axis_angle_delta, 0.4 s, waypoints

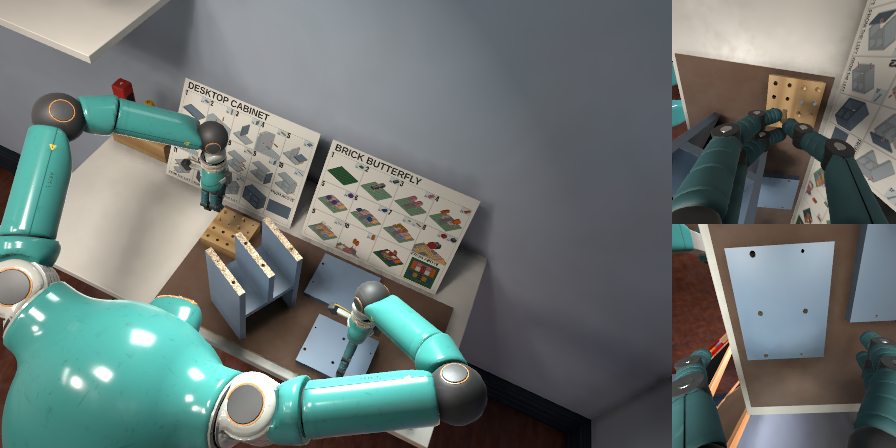R 355 -327 100, 0 0 -100, 100 1 0, 126, tips 0 -87 138, 12 86 139, -12 86 139. L 505 136 181, 0 -1 -100, 100 10 0, 0, tips 0 7 145, 12 -10 147, -12 -4 145. Base. Camera -193 -351 1284, 58 14 -80, 41 -90 13

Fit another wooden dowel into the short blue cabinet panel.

right position: 0.0 0.0 -0.1; thumb: 0.0 0.0 0.0; index: 0.0 -0.1 0.0; middle: 0.0 0.0 0.0
left position: -2.9 -4.1 14.6; rotation: 0.00 0.06 1.00 15.7; gripper: 0.0; thumb: 0.0 -0.6 -0.3; index: 0.0 0.8 -0.3; middle: 0.0 0.1 -0.1
base: 0.0 0.0 0.0
